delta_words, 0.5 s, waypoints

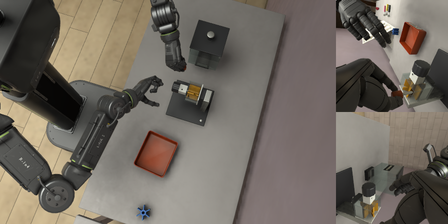R -35 1012 328, 76 64 -9, 11 1 99, 63, tips 13 2 104, 20 77 106, 5 77 105, -9 33 56, -18 32 50. L 54 1014 430, 61 77 -20, 31 0 95, 4, tips 13 -27 105, 13 -49 106, 5 -38 54, -8 -35 48, -18 -34 44. Base. Camera 1251, 0 97 25, 100 0 0

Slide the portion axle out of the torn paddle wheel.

R right 43 down 68 away 70 tipnear 19 cw 10 tipright 1 close 15t500507500i500495500m500496500r500501499l501501499 L left 2 up 36 away 83 tipaway 0 close 4t501491497i501509497m500500500r500500500l500500500 B500500500
